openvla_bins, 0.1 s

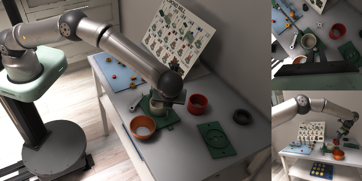R 126 41 897, 12 27 96, 98 13 -16, 16. Camera 806, -1 -71 -71

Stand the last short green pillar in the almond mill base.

128 137 137 128 128 128 0
